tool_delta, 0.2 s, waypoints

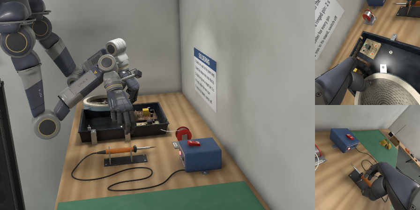R -134 483 1266, 0 100 0, 39 0 -92, 30, tips 15 25 124, 24 69 125, 6 69 125, -10 41 66, -22 39 60. L -170 482 1584, -37 92 13, -87 -40 29, 10, tips 15 -34 125, 25 -58 126, 8 -59 126, -10 -43 56, -22 -42 51. Base. Camera 584, -2 30 95, 100 5 0

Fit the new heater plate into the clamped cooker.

R481523501500500518501t500501500i500501500m500500500r500501500l500500499 L541476493499499505490t504470487i497514494m498517491r500500500l500500500 B500500500
